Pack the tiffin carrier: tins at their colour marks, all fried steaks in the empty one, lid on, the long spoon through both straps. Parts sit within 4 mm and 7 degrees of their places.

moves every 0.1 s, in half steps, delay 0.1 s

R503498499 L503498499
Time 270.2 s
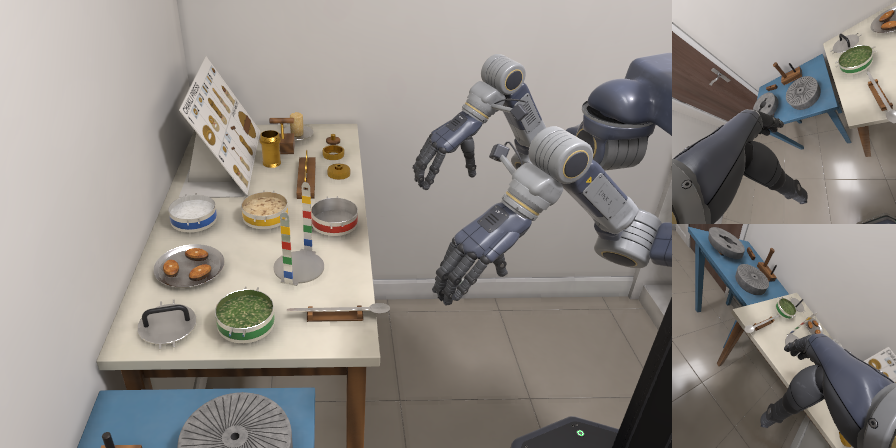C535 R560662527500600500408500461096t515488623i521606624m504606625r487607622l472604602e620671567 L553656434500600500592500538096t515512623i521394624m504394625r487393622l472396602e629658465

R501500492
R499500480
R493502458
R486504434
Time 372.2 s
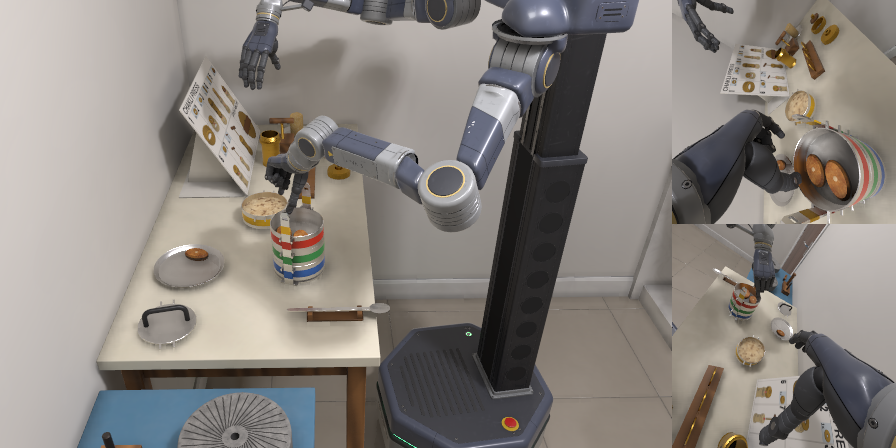C535 R456643625500600500471500404096t513473614i521621614m504622616r487622613l472616593e531611675 L471677535477597496532503405041t515491624i515416625m506456574r490460566l478461559e541627458

L489478528508490471500
L491482522505492476500
L493486517503494482500
hold
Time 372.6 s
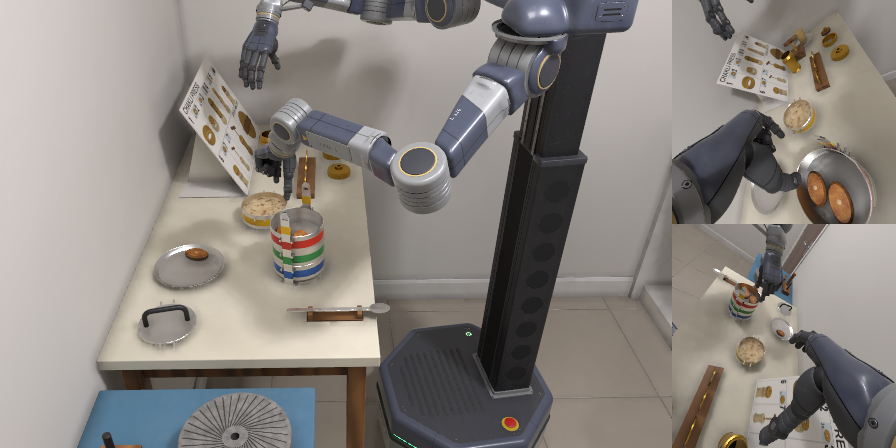C535 R456643625500600499471500404096t513473614i521621614m504622616r487622613l472616593e531611675 L468673541498600499538500407041t515491624i515416625m506456574r490460566l478461559e533624464

L502496501
R503498497
hold
L503500499
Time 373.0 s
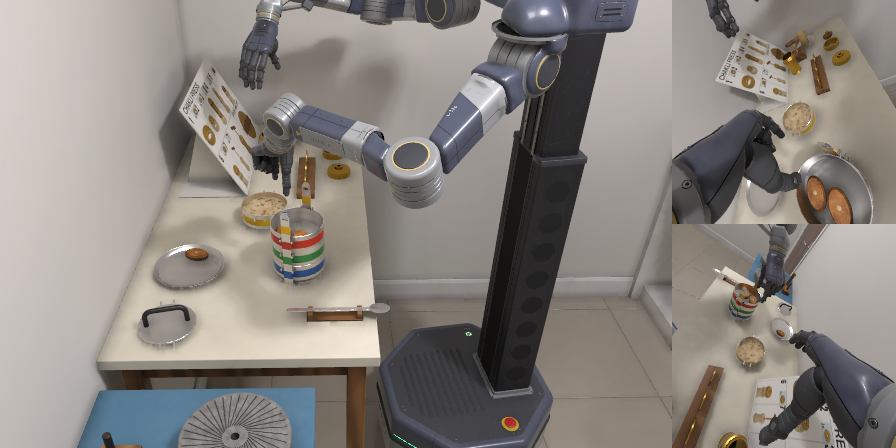C535 R456643625500600499471500404096t513473614i521621614m504622616r487622613l472616593e531611675 L468672541500600499539500408041t515491624i515416625m506456574r490460566l478461559e532624464

hold
B503501500
B510502500
B521505499
B532507499
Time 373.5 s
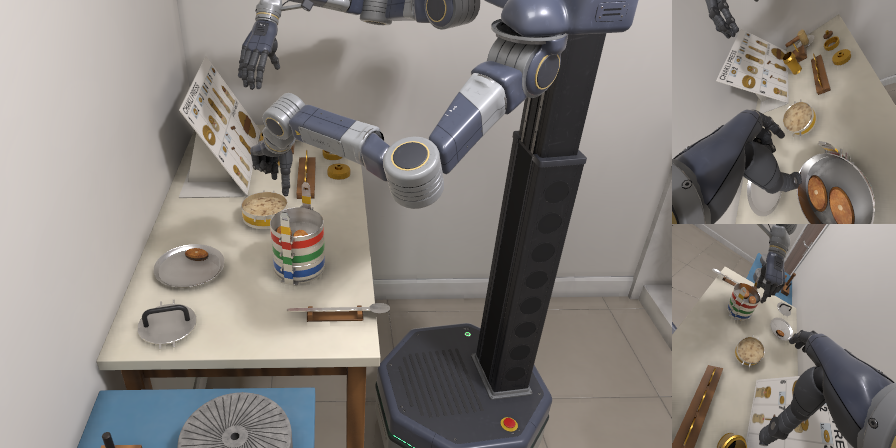C535 R454642624500600499471499404096t513473614i521621614m504622616r487622613l472616593e526611673 L466672541499600499539500408041t515491624i515416625m506456574r490460566l478461559e528624462

B540509499
B545511499
B547511499
B546511499
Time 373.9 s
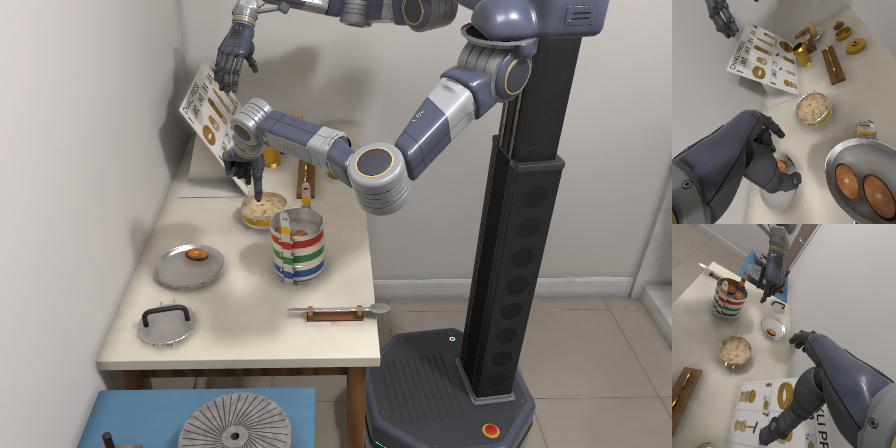C535 R436643618501600499470500404096t513473614i521621614m504622616r487622613l472616593e508611667 L447673534500600499538500408041t515491624i515416625m506456574r490460566l478461559e509624456

B541510499
B534508499
B525505499
B515503499
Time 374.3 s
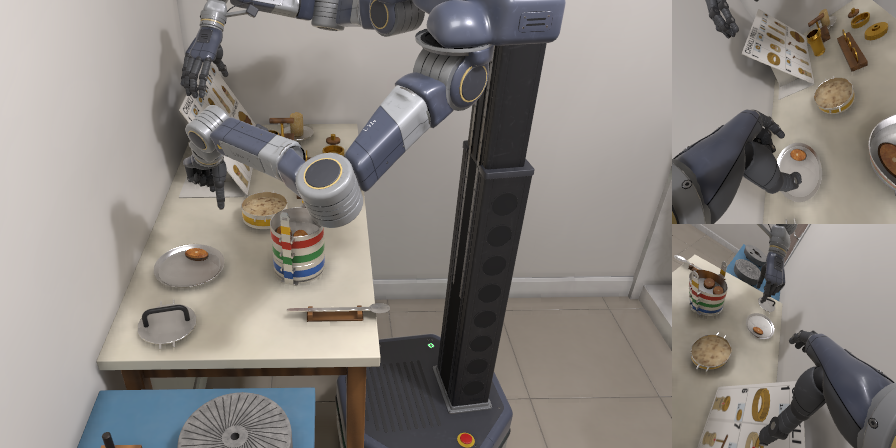C535 R420643612501600500470500405096t513473614i521621614m504622616r487622613l472616593e494611662 L431673528500600500538500408041t515491624i515416625m506456574r490460566l478461559e495624450

L506496502500500500500
hold
L506496500
hold
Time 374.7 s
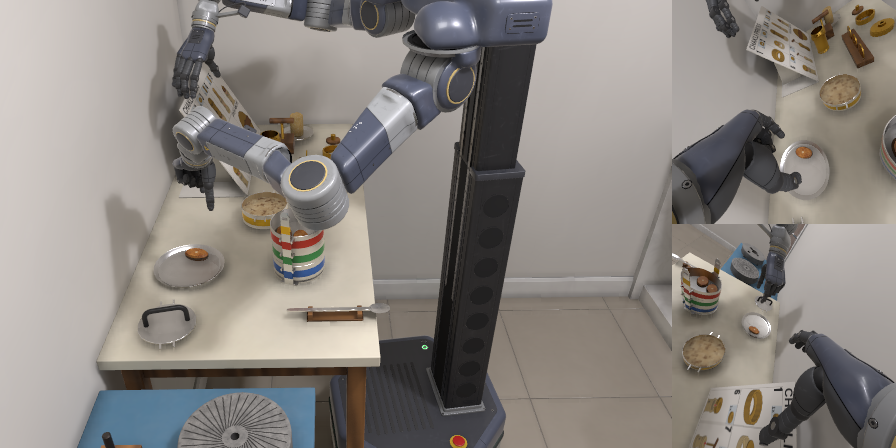C535 R418642612500600499470500405096t513473614i521621614m504622616r487622613l472616593e493611661 L430672528500600500538500407041t515491624i515416625m506456574r490460566l478461559e493624450

hold
hold
hold
hold
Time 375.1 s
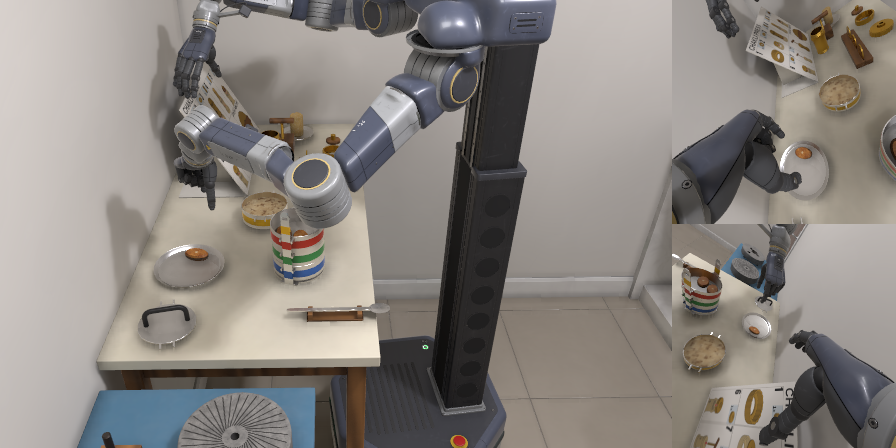C535 R417643611501600499470500405096t513473614i521621614m504622616r487622613l472616593e493611661 L429673528500600500538500407041t515491624i515416625m506456574r490460566l478461559e493624450

hold
L499506502503492499500t500503500i500497500
L493518506506482496500
L489528511509474493500
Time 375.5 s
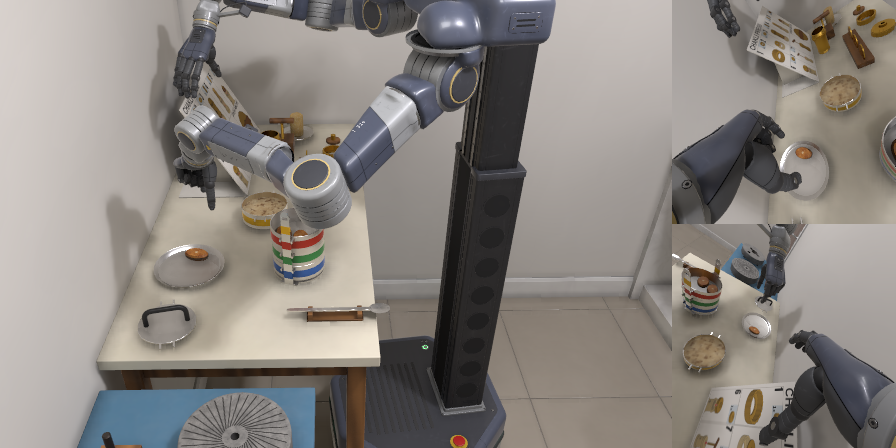C535 R418642612500600499470500405096t513473614i521621614m504622616r487622613l472616593e493611661 L429674528501600501542501409043t515492624i515414625m506456574r490460566l478461559e493625450

L485532511509470493500
L486534514509468493500
L487534512511466494500
L488534513511466494500e504520512
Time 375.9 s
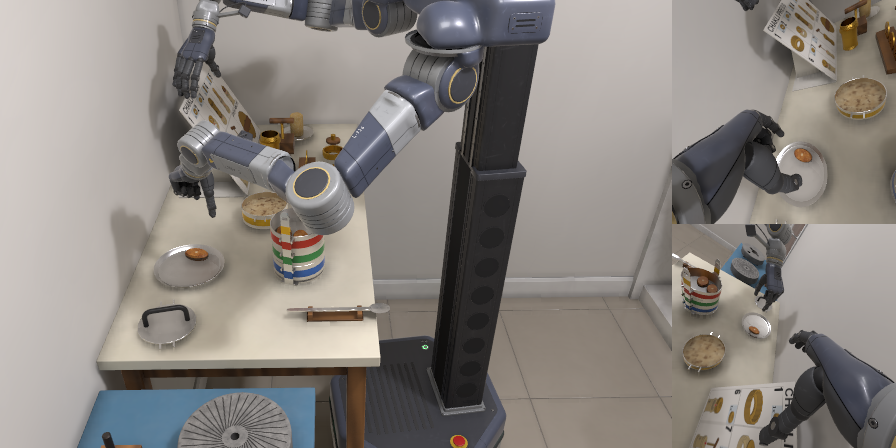C535 R418643612500600499470500405096t513473614i521621614m504622616r487622613l472616593e493611661 L425681532506599509562503421045t515494624i515413625m506456574r490460566l478461559e495631453

L488534513511466494500e501516513
L486534514511466494500
L486534514511468494500
L487534512509468493500
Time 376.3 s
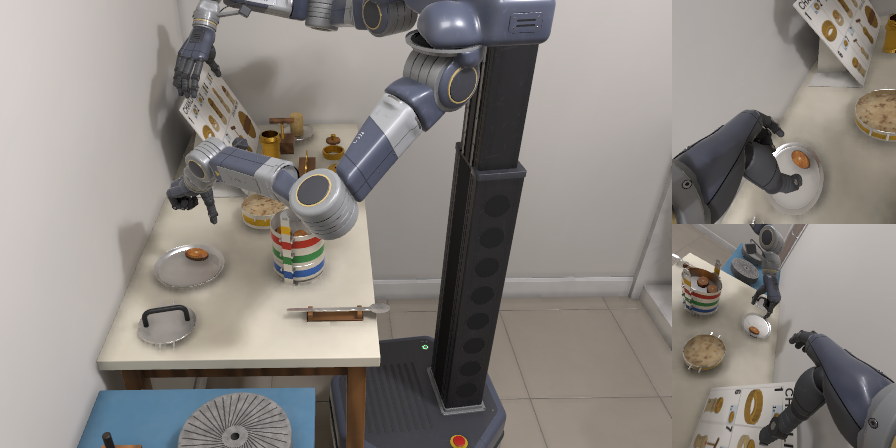C535 R418643612500600499470500405096t513473614i521621614m504622616r487622613l472616593e493611661 L422689535508598519580505440045t515494624i515413625m506456574r490460566l478461559e496635456

L487534512509466493500
L487534512511466494500
L488534513511468494500
L492530510509472493500
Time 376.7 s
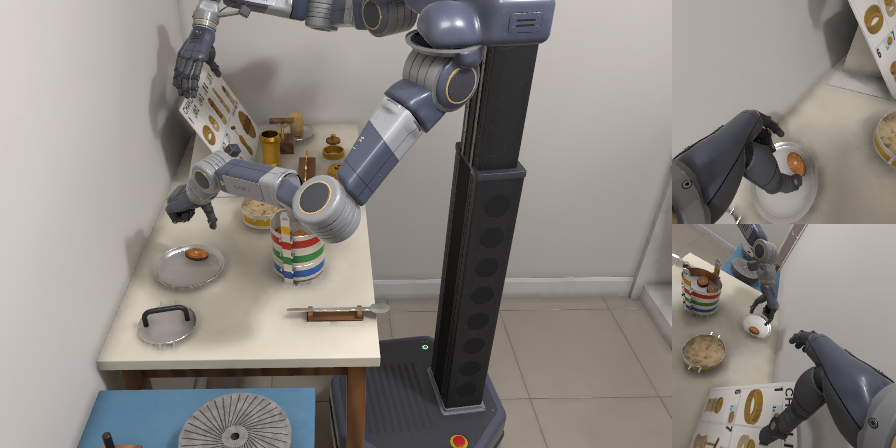C535 R418643612500600499470500405096t513473614i521621614m504622616r487622613l472616593e493611661 L418697538507596529593504462045t515494624i515413625m506456574r490460566l478461559e497641462

L493520508506478496500
L497510503503488499500e496502509
hold
hold
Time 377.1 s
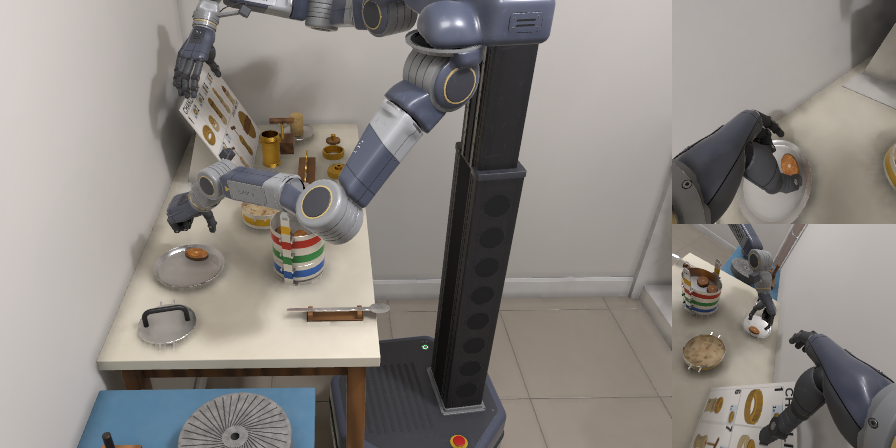C535 R418643612500600499470500405096t513473614i521621614m504622616r487622613l472616593e493611661 L417701540506594533597503475045t515494624i515413625m506456574r490460566l478461559e497642464

hold
hold
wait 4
L502506494
L499518491
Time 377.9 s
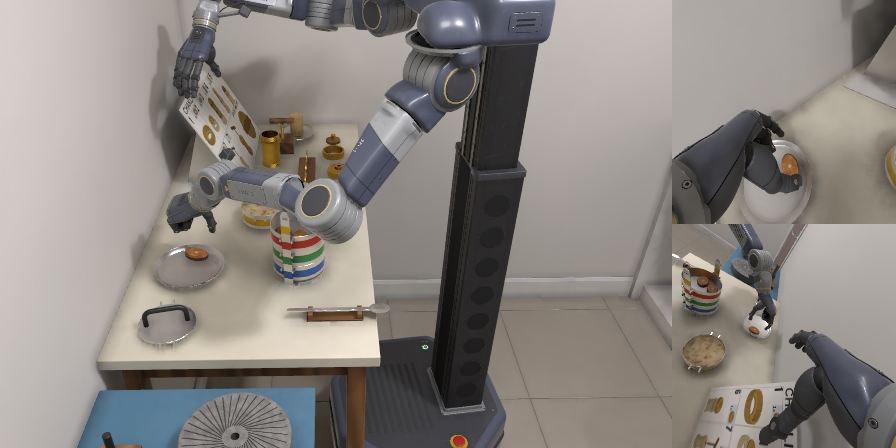C535 R418643612500600499470500405096t513473614i521621614m504622616r487622613l472616593e493611661 L417701540506594533597503475045t515494624i515413625m506456574r490460566l478461559e497642464

L497536486501498498500
L497550486
L497556490
L500554494
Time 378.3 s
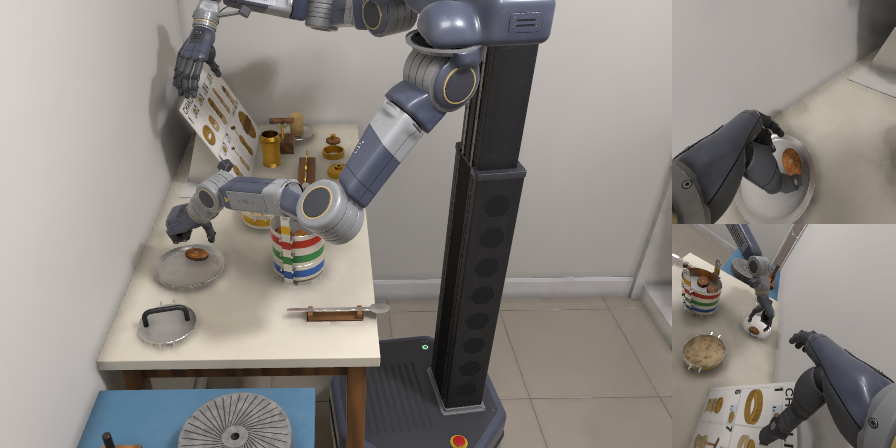C535 R418643612500600499470500405096t513473614i521621614m504622616r487622613l472616593e493611661 L416710538506594533597502476045t515494624i515413625m506456574r490460566l478461559e498645467

L502540496
L503526497
hold
L503502499
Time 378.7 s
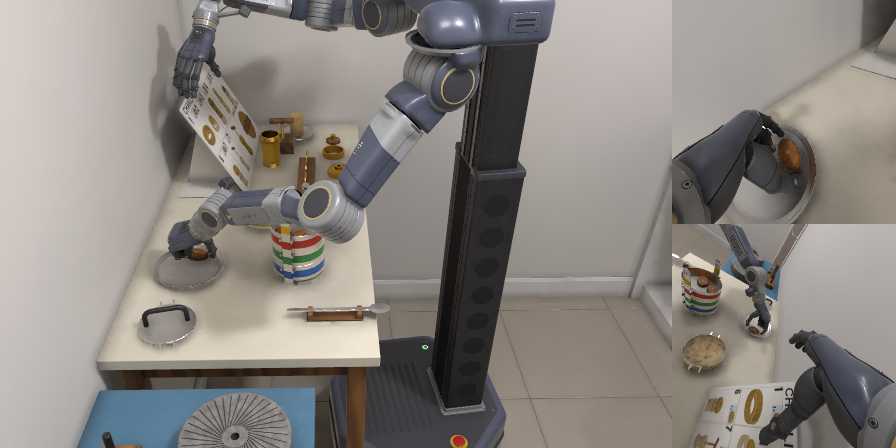C535 R418643612500600499470500405096t513473614i521621614m504622616r487622613l472616593e493611661 L416718537506594533597502476045t515494624i515413625m506456574r490460566l478461559e498646469

hold
hold
Lt500495500i500505500
L501500498t500494500i500506500
L501500498499498502500i500506500
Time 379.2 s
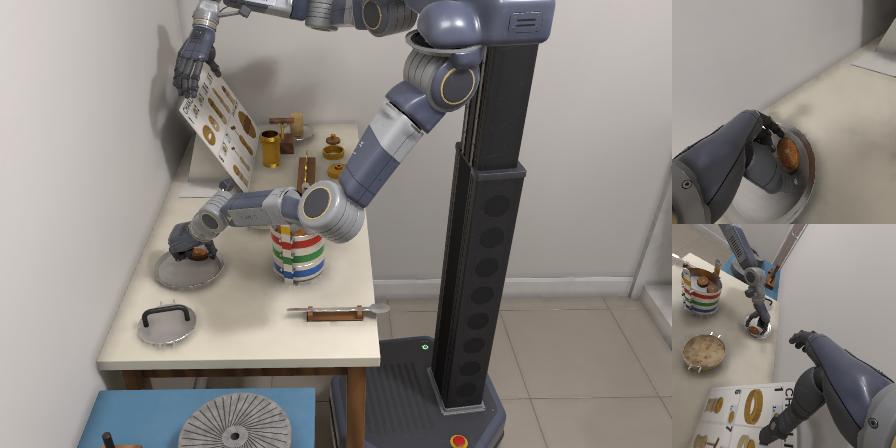C535 R418643612500600499470500405096t513473614i521621614m504622616r487622613l472616593e493611661 L415718537506594533597502476040t516491624i515417625m506456574r490460566l478461559e498646469

Lt499495500i500505500
Li500505500
Lt500499500i501502500
Lt500494500i501506500m500500499r500500498l501500499
Lt500493500m500500497r500500497l501500497
Lt499491500i500507500r500500497
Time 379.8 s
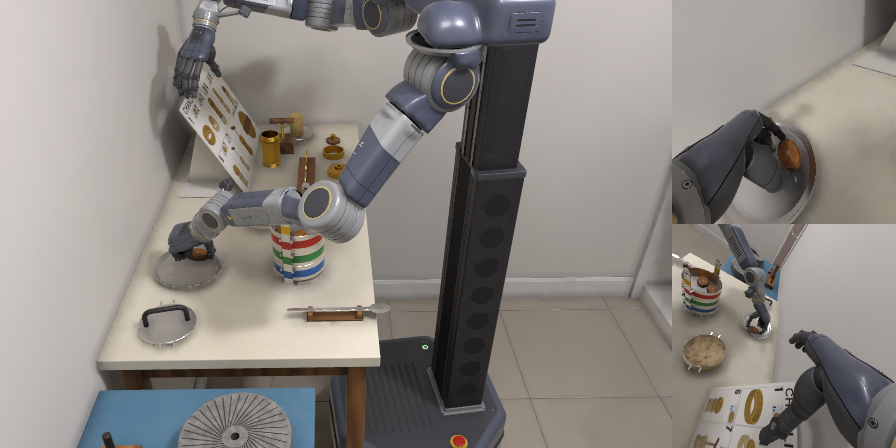C535 R418643612500600499470500405096t513473614i521621614m504622616r487622613l472616593e493611661 L415718537505594533597503477036t516489624i515421625m506456573r490460565l479461559e498646469

Li500507499m500500497r500500497l501500497
Lm500500497r500500497
Lt500492499i501507499m500500497r500500497l500500498
Lm500500497r500500497l500500498
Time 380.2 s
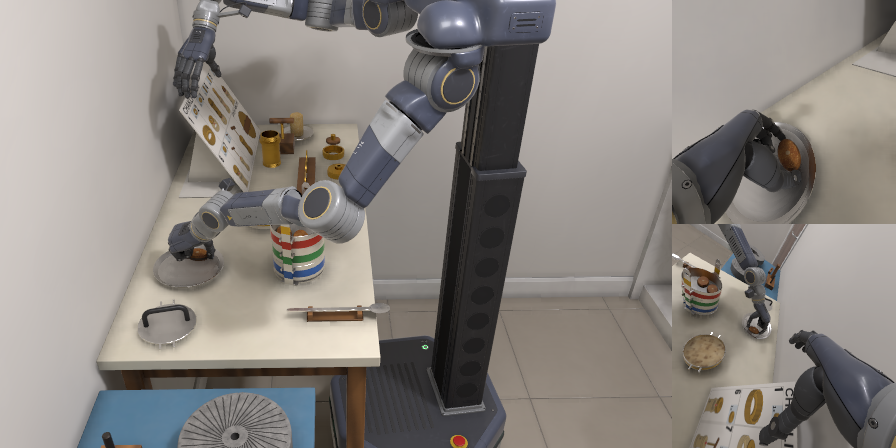C535 R418643612500600499470500405096t513473614i521621614m504622616r487622613l472616593e493611661 L415718537505594533597503477035t516488625i515422625m507456568r490460561l479461555e498646469

hold
L503498499m500500497r500499498l500499499
L503490499
L503478499e494490489
L503456499m500499499r499499499l500499499
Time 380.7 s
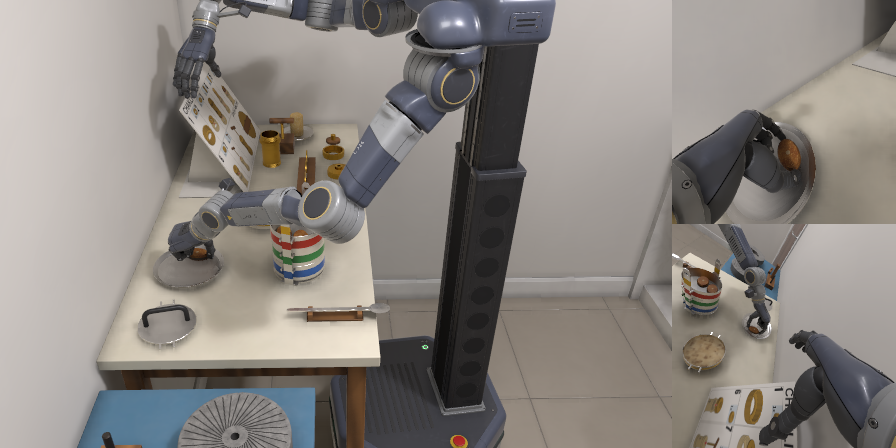C535 R418643612500600499470500405096t513473614i521621614m504622616r487622613l472616593e493611661 L415717537505594533597503477034t516488624i515422625m507456565r491459558l479460553e498646468

R503498497 L504436500
L503420499
L503410499
L503406499e486470477
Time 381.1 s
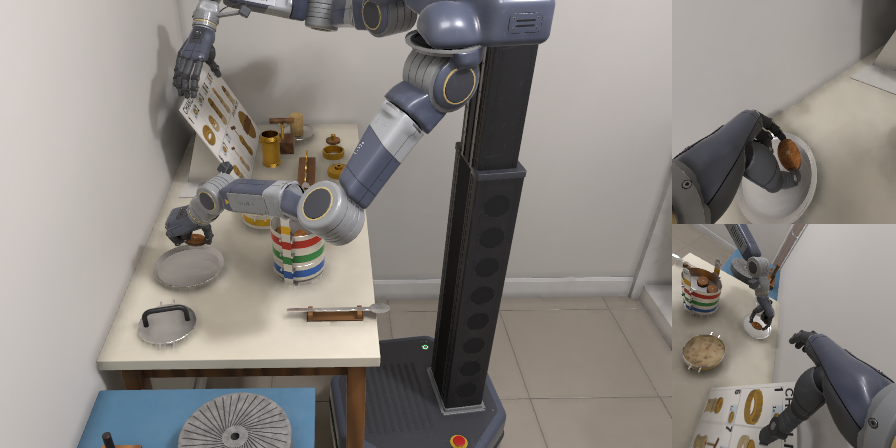C535 R418643612500600499470500405096t513473614i521621614m504622616r487622613l472616593e493611661 L415703537505594533597503477035t516488624i515422625m507455564r490458557l478459552e498643463

L503408499e481464477
L503418499
L503430499
L503450499
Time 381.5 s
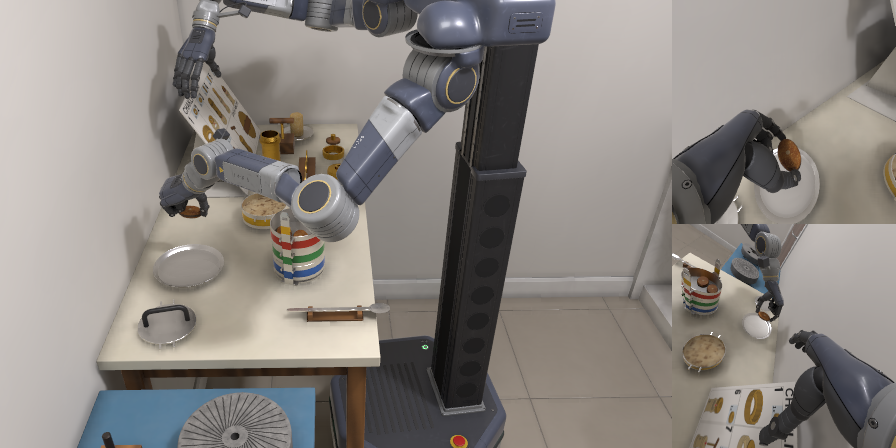C535 R418643612500600499470500405096t513473614i521621614m504622616r487622613l472616593e493611661 L415684537505594533597503477035t516488624i515422625m507455564r490458557l478459552e495636459

L503470499
L503486499
L503496499
hold
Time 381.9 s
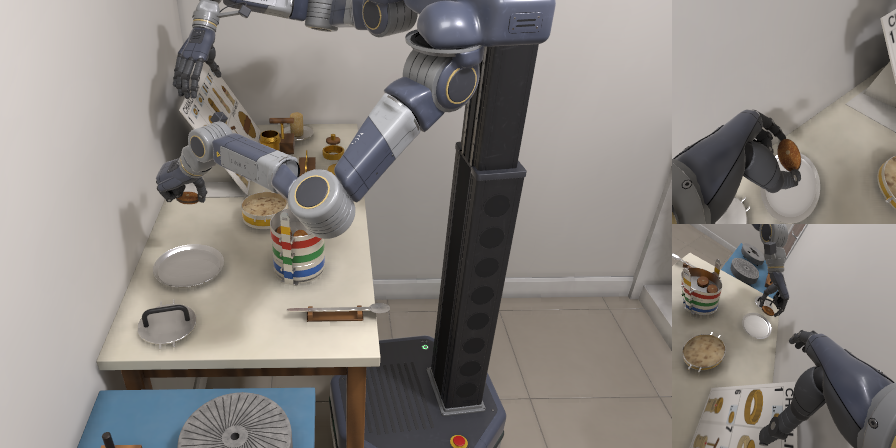C535 R418643612500600499470500405096t513473614i521621614m504622616r487622613l472616593e493611661 L415678537505594533597503477035t516488624i515422625m507455564r490458557l478459552e494635458

hold
B496499500
B486496500
B471493500
B457490500
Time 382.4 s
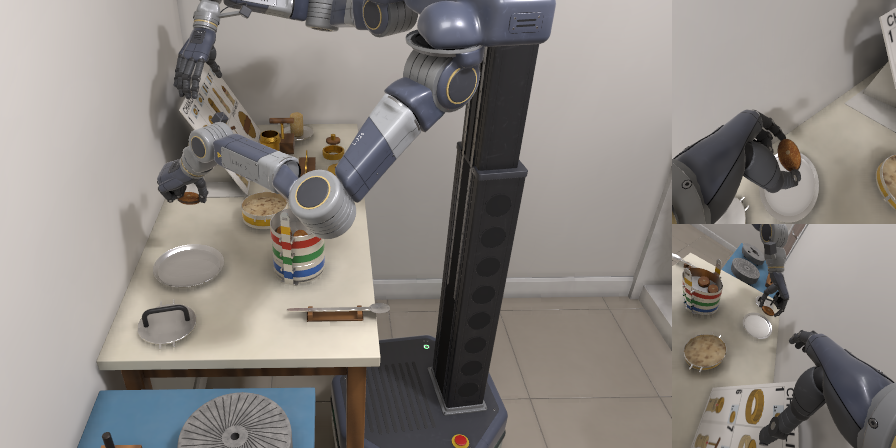C535 R420643612501600500470500405096t513473614i521621614m504622616r487622613l472616593e499611664 L418679538506594533597502477035t516488624i515422625m507455564r490458557l478459552e500635460

B448488500
L512492503 B445486500
B447487500
B454489500
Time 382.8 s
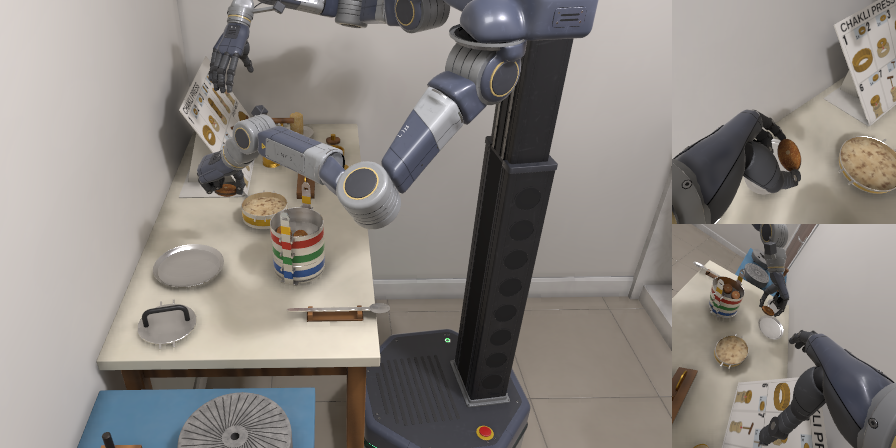C535 R445642622500600499470499405096t513473614i521621614m504622616r487622613l472616593e522611672 L442678547505594533597503477035t516488624i515422625m507455564r490458557l478459552e523635469

B465491500
B479494500
B492498500
hold
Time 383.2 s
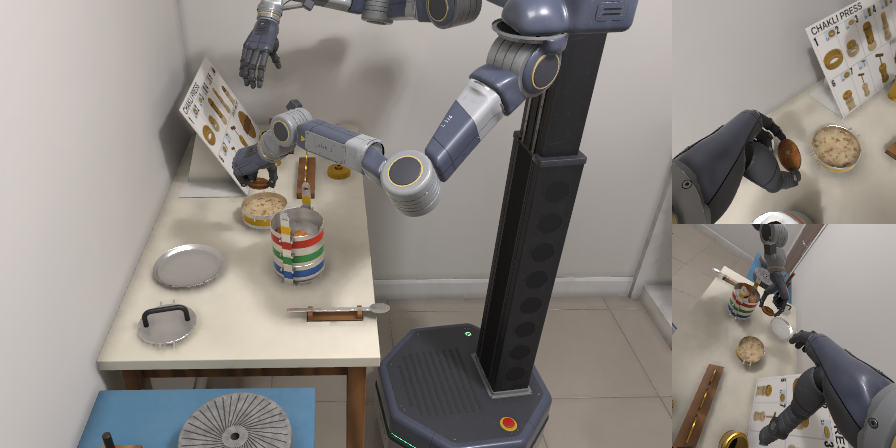C535 R457642627500600499470499405096t513473614i521621614m504622616r487622613l472616593e531611676 L454678553505594533597503477035t516488624i515422625m507455564r490458557l478459552e533635473

hold
Lt501492500r500499500
hold
hold
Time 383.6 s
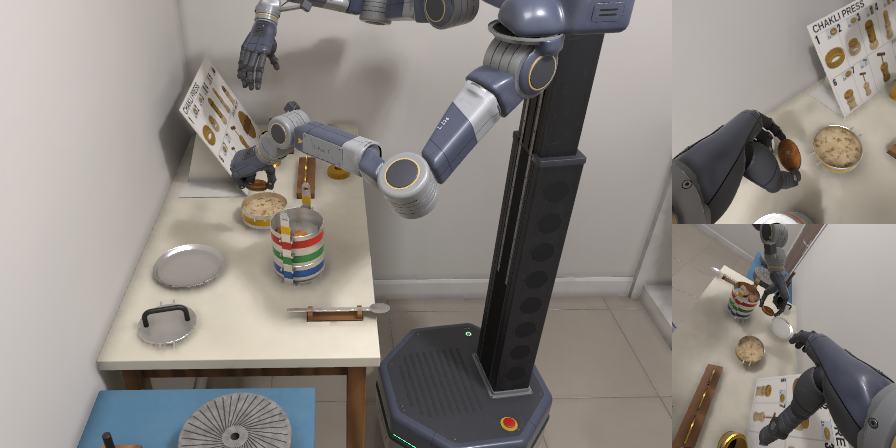C535 R455643626501600500470500405096t513473614i521621614m504622616r487622613l472616593e531611676 L453679552505594533597503477035t516488624i515422625m507455564r490458557l478459552e532635473

hold
hold
hold
hold
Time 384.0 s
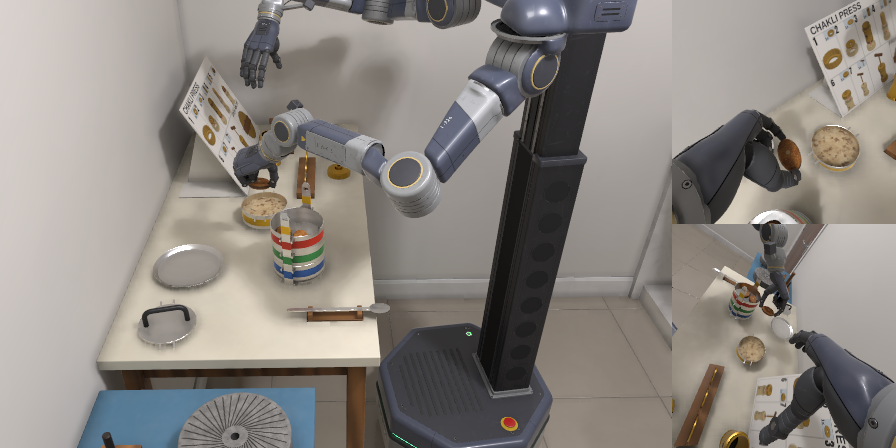C535 R456643627500600499470500405096t513473614i521621614m504622616r487622613l472616593e531611676 L454678552505594533597503477034t516487625i515421625m507455564r490458557l478459552e532635473

L508488501
L516476504
L524456510501498503500
L533442516503498503500
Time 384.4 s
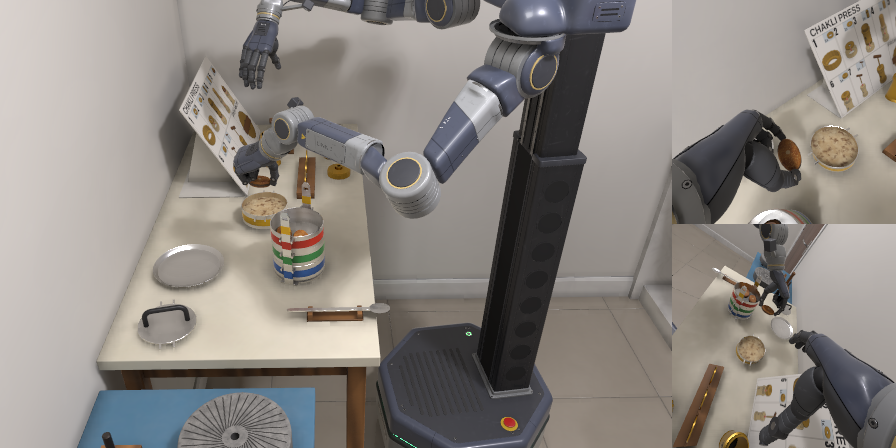C535 R456643626500600499470500405096t513473614i521621614m504622616r487622613l472616593e531611676 L455675553505594533597503477034t516487625i515421625m507455564r490458558l478459552e533634472

L535434519503498503500
L532436517501498503500e490482494
L525452512501498503500e489482495
L518472509
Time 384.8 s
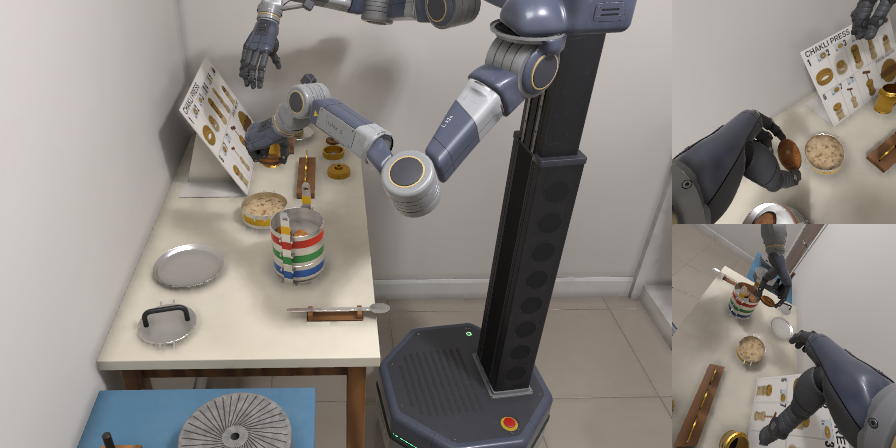C535 R456643626500600499470500405096t513473614i521621614m504622616r487622613l472616593e531611676 L462661557502594534598506479034t516487625i515421625m507455564r490458557l478459552e532632470

L509486504
L504494500
hold
hold
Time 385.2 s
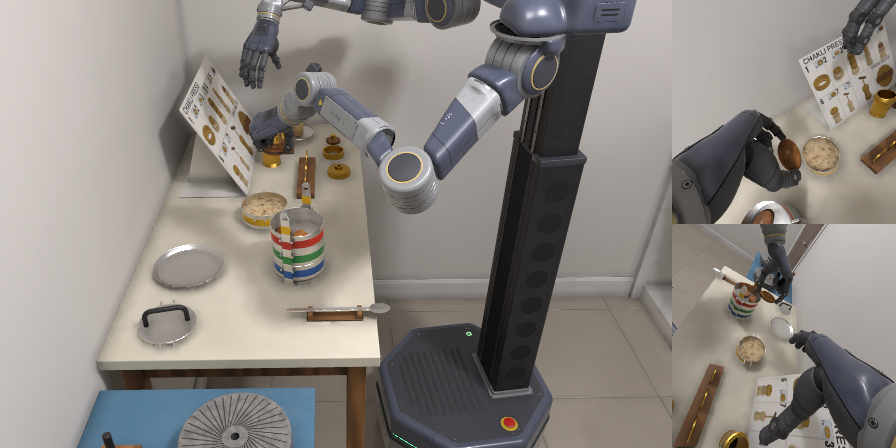C535 R456643626500600499470500405096t513473614i521621614m504622616r487622613l472616593e531611676 L463659558501594535598506479034t516487625i515421625m507455564r490458557l478459552e531631470

L508502486
L517506475500502500500
L532514455
L542518435502504501500e562520454
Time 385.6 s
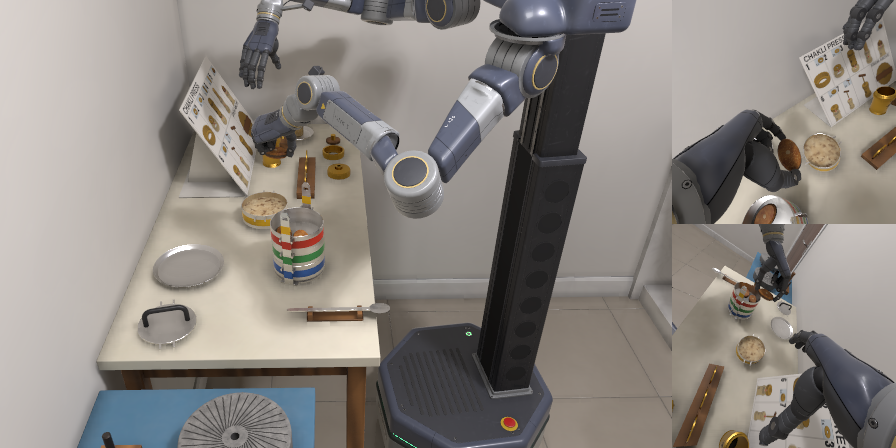C535 R456643627500600499470500405096t513473614i521621614m504622616r487622613l472616593e531611676 L466661553502594534597506478034t516487625i515421625m507455564r490458557l478459552e536634466

L549522423502504501500e578520448
L552526422499504502500e584520454
L544542436e578524469
L532560455500502500500e567526484
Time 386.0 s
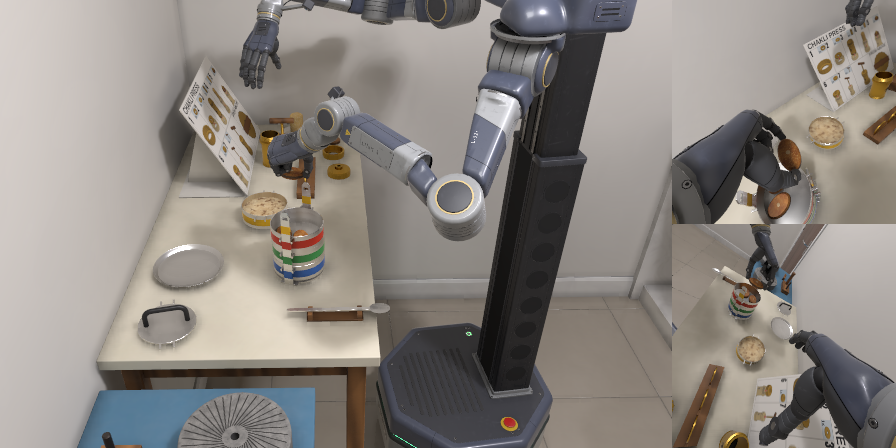C535 R456643626500600499470500405096t513473614i521621614m504622616r487622613l472616593e531611676 L476667537501594535597508476034t516487625i515421625m507455564r490458557l478459552e555639457

L516576476
L506580492
L501566498
L503546499
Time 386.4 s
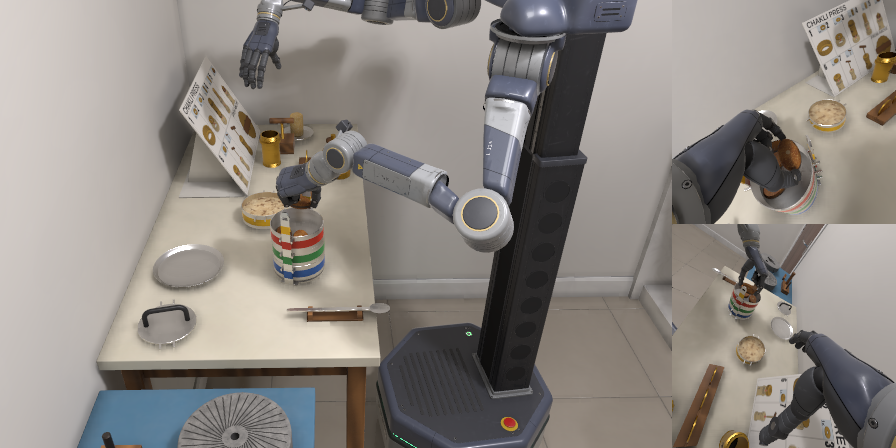C535 R456643626500600499470500405096t513473614i521621614m504622616r487622613l472616593e531611676 L478683534502594535597507475034t516487625i515421625m507455564r490458557l478459552e563645459

L503534499
L503530499500500500500
L503530499
L503530499e499504502
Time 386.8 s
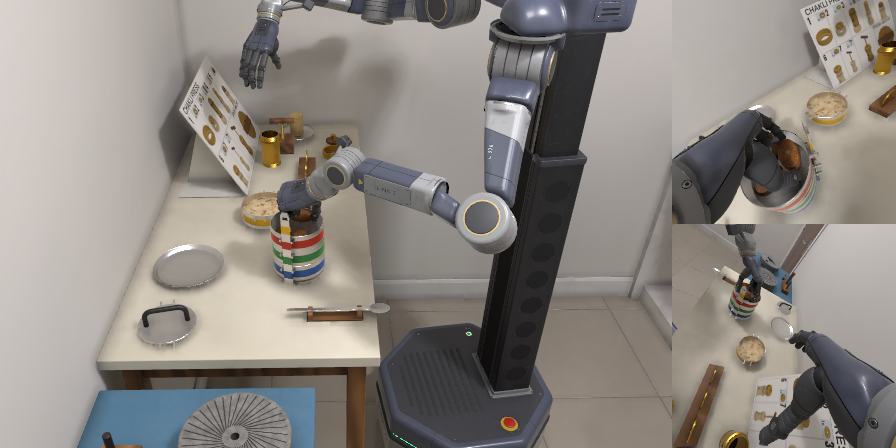C535 R456643626500600500470500405096t513473614i521621614m504622616r487622613l472616593e531611676 L478691534502594535597507475034t516487625i515421625m507455564r490458557l478459552e565647461

L501526498
L503522499
L503512499
L503504499t500495500i500505500
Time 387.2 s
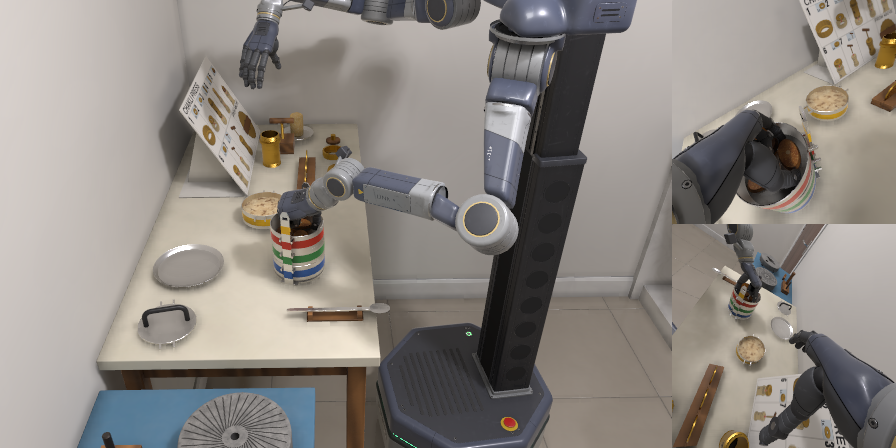C535 R456643626500600499470500405096t513473614i521621614m504622616r487622613l472616593e531611676 L478696534502594535597507475034t516487625i515421625m507455564r490458557l478459552e565648461

Lt500498500i500502500
Lt499501500i500499500
Lt499502500i500498500
Lt499504500i500497500
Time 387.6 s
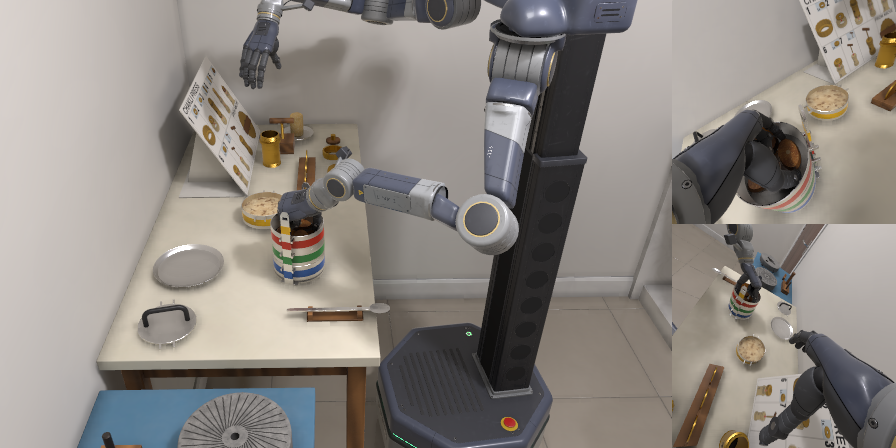C535 R456643626500600499470500405096t513473614i521621614m504622616r487622613l472616593e531611676 L478696534502594535597507475037t517489625i515419625m507455564r490458557l478459552e565648461

hold
hold
Lt499504500
hold
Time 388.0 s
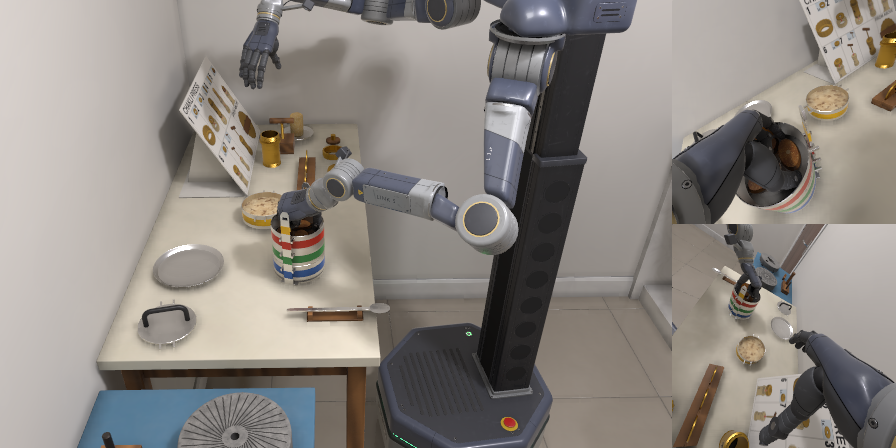C535 R456643626500600499470500405096t513473614i521621614m504622616r487622613l472616593e531611676 L478696534502594535597507475039t517490625i515417625m507455564r490458557l478459552e565648461

Lt499504500
L504502500t499504500
L504500500
hold
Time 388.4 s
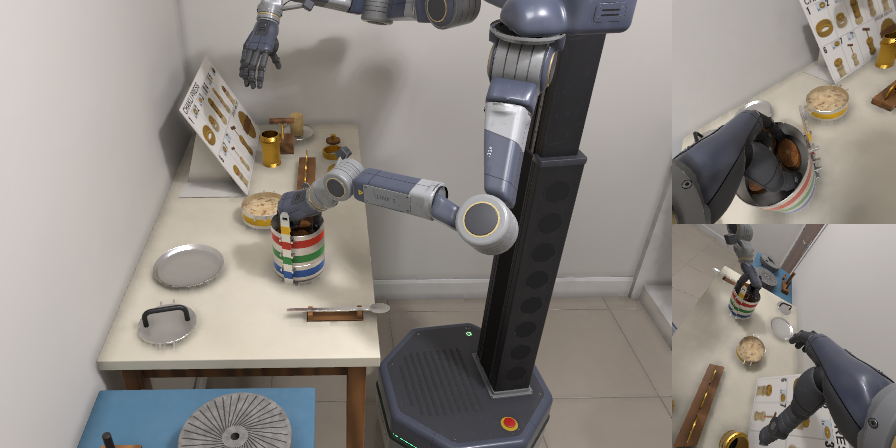C535 R456643626500600499470500405096t513473614i521621614m504622616r487622613l472616593e531611676 L478696534502594535597507475041t517492625i515417625m507455564r490458557l478459552e565648461

L502496494492500503500
L501488492485498505500
L500476494485498505500i500499500
L500468496488500504500t499498500m500501505r500500503l500500503
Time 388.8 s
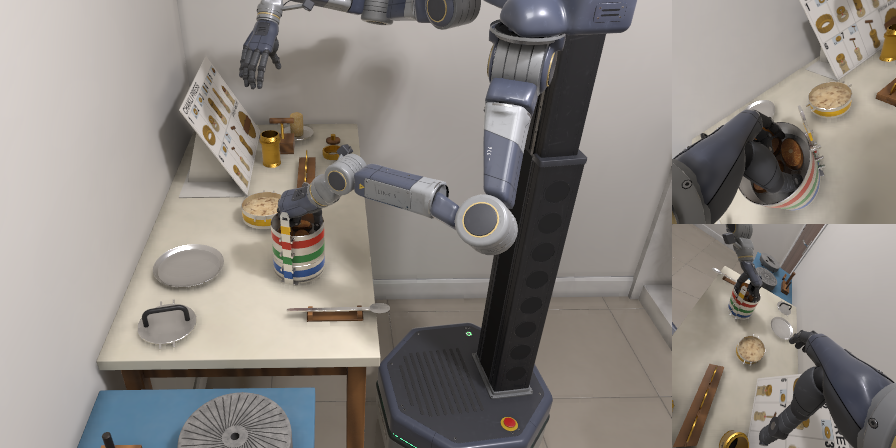C535 R456643626500600499470500405096t513473614i521621614m504622616r487622613l472616593e531611676 L478692533499597526597507475044t516494625i515417625m507455564r490458558l478459552e564648461

L500452496492500503500t499497500i500499500m500500506r500500504l500501503
L501442498m500500506r500500504
L503450499m500501505l500500502
L504466500m500501504r500500502l500500502
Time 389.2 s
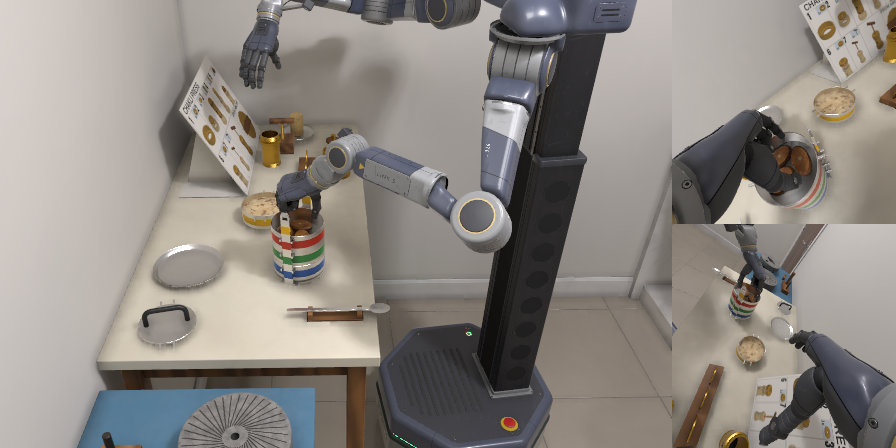C535 R456643626500600500470500405096t513473614i521621614m504622616r487622613l472616593e531611676 L478682532498597524597508475041t515492625i515416625m507456572r490458562l478460556e561646460

L503484499r500500502
Ll500500502e493490495
Lr500501501
Lr500501501l501500501
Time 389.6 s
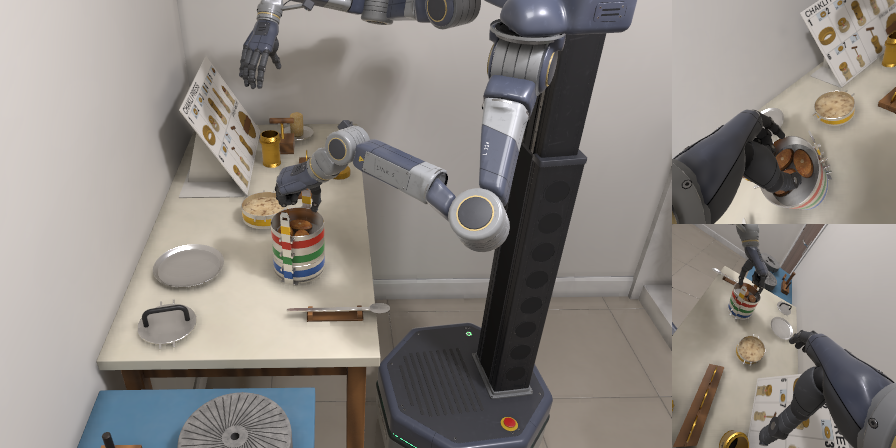C535 R456643626500600499470500405096t513473614i521621614m504622616r487622613l472616593e531611676 L478681532499597524597508475040t515491625i515416625m507457574r490458564l478460558e560644459

Lr500501501
Lr500501501l501501501
R504502495t502498499i500501499m500501499r500501498l499503497 L503492499r500501501
R503510488500504500500 L503482499r500501501
R501524477500508500500 L502466494
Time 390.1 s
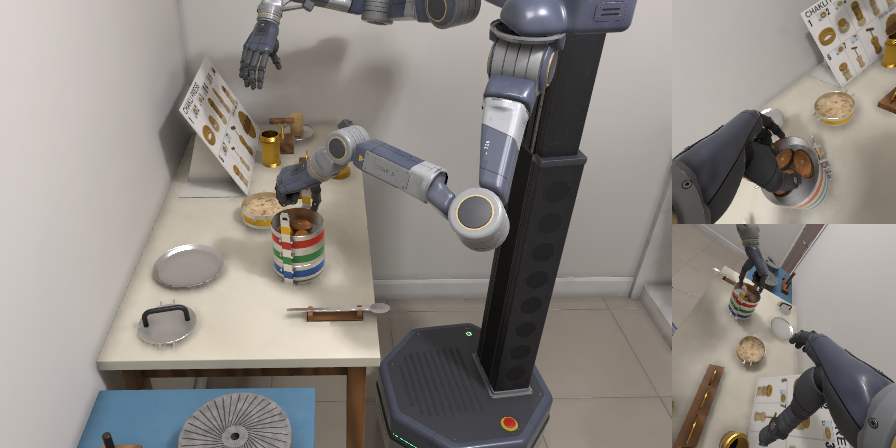C535 R456644625500600499469500405096t514472614i521621614m504622615r487622611l472617592e531611676 L478679532498597524597508475040t515491625i515416625m507457574r490460566l479461559e560644459

R501540461499512502500r500501500 L501446487500496500500
R502556447499516502500 L502440468496490498500
R502566438499520502500e503536488 L502446438493482497500
R501570434497520501500e502536486 L502454416492476499500
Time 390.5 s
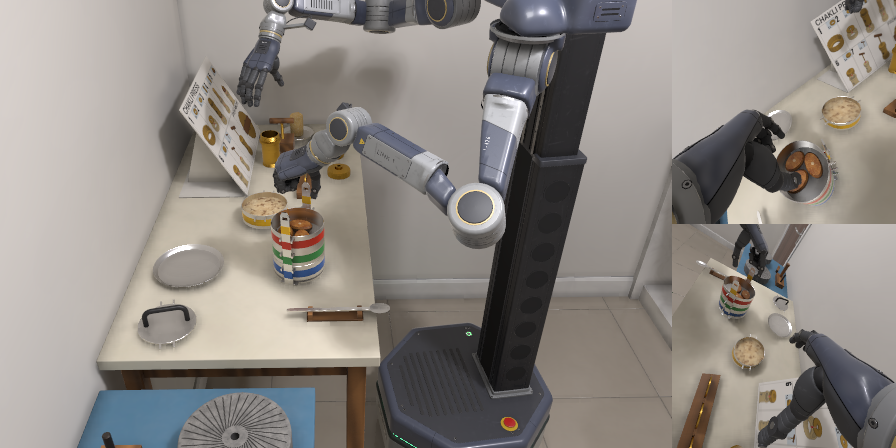C535 R456656615500600499458499409096t515472613i521622613m504622615r487623611l471618591e532618674 L478668525498598521598506482040t515491625i515416625m507457574r490460566l479461559e559639455

R501572434497520501500e499538482 L501460408492474499500
R501572434498522504500 L500468405490472498500
R501572435498522504500 L499478402489472495500e519474475
R501572435497520501500 L499492402489472495500e522478479
